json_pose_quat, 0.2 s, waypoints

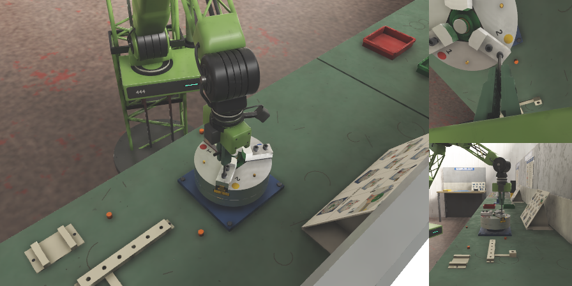R 852 76 188, 0 0 -100, 95 32 0, 5. Base. Camera 1393 -103 838, -67 19 -72, 25 97 2
{"arm": {"position": [0.852, 0.076, 0.188], "rotation": [0.000, 0.584, 0.812, 0.001], "gripper": 0.005}, "base": [0.000, 0.000, 0.000]}

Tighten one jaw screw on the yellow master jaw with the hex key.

{"arm": {"position": [0.851, 0.076, 0.188], "rotation": [0.000, 0.719, 0.695, 0.001], "gripper": 0.000}}
